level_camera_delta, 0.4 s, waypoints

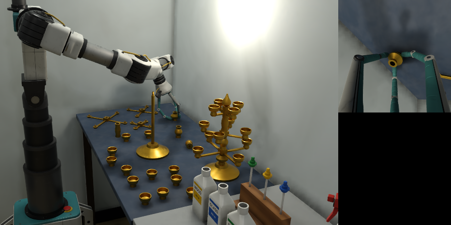R 49 696 1793, 40 91 8, -61 20 76, 40, tips 0 -26 199, 25 15 199, -21 12 199. Base. Camera 719, 1 35 94, 100 -2 0

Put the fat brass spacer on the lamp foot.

R500485501500500500479t500509497i490493497m511493496 B500500500
